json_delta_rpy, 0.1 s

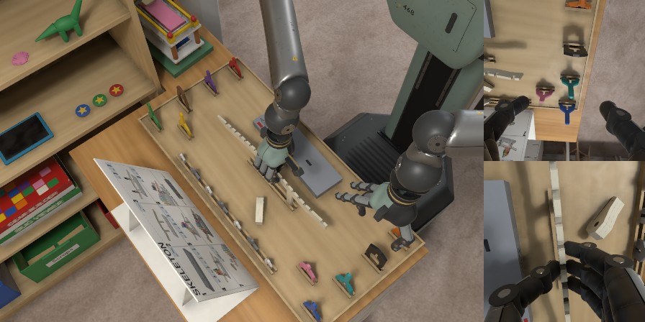R 599 -9 107, 10 0 -100, 100 0 10, 1, tips 0 -12 144, 23 7 146, 0 7 146, -23 7 146. L 556 291 250, 14 0 -99, 0 100 0, 80, tips 0 50 145, 23 -103 129, 0 -48 147, -23 -103 129. Base. Camera 971 438 1258, -25 -40 -88, -79 61 -5

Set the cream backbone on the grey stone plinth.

{"right": {"position": {"x": -1.0, "y": -1.0, "z": 12.0}, "grip": 0.00}, "left": {"position": {"x": -5.0, "y": 2.6, "z": -10.0}, "grip": 0.73, "thumb": {"thumb_x": 0.0, "thumb_y": 4.0, "thumb_z": 0.0}, "middle": {"middle_x": 0.0, "middle_y": -4.0, "middle_z": 0.0}}}
